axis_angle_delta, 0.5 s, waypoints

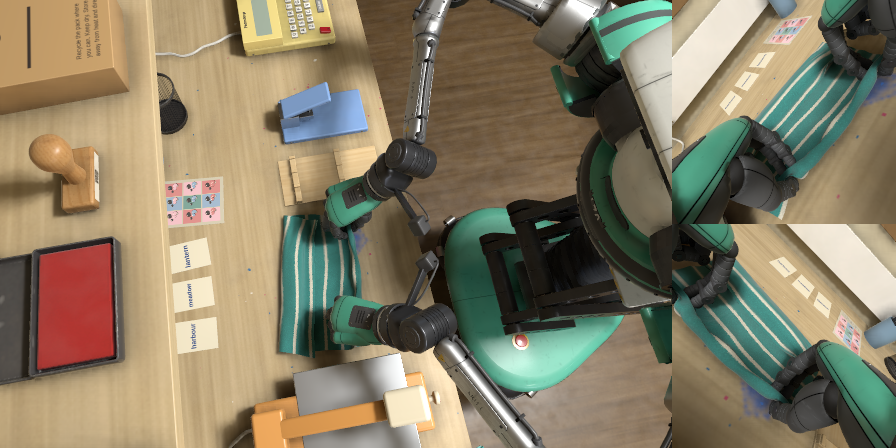R 543 -82 775, 0 1 -100, 99 14 0, 8, tips 15 33 125, 23 55 126, 6 56 125, -10 40 66, -22 39 59. L 561 87 775, 0 0 -100, -91 42 0, 10, tips 15 -32 125, 23 -58 125, 6 -56 125, -10 -40 66, -22 -39 60. Base. Camera 613 224 1651, -5 -34 -94, -99 15 0

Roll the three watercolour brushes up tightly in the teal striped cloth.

right position: 2.2 -0.3 2.5; rotation: -0.65 0.68 -0.35 0.1; gripper: 0.0; thumb: 0.1 1.0 -0.3; index: -0.1 -0.7 -0.2; middle: 0.0 -0.6 -0.2; ring: 0.0 0.0 -0.5; little: 0.1 0.1 -0.3
left position: 2.0 -0.4 2.3; gripper: 0.0; thumb: 0.2 -1.8 -0.5; index: -0.1 0.8 -0.2; middle: -0.1 0.9 -0.3; ring: 0.0 0.0 -0.3; little: 0.1 -0.1 -0.2
base: 0.0 0.0 0.0
